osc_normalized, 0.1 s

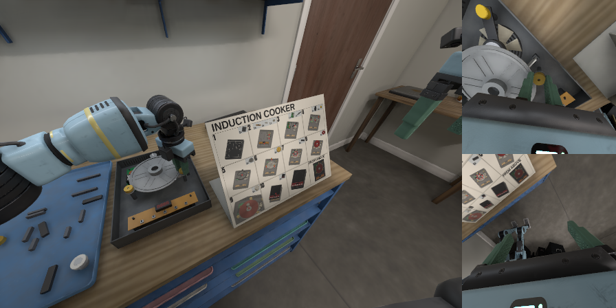R 402 -420 1155, 0 0 -100, 0 -100 0, 110. L 586 107 927, 0 0 -100, -63 -78 0, 22. Base. Camera 202 -11 1308, 75 -10 -65, -13 -99 0

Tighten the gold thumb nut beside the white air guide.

[0.000, 0.000, 0.000, 0.000, 0.000, 0.000, -1.00, 0.000, 0.001, 0.004, 0.000, 0.000, 0.000, 1.00, 0.000, 0.000, 0.000]
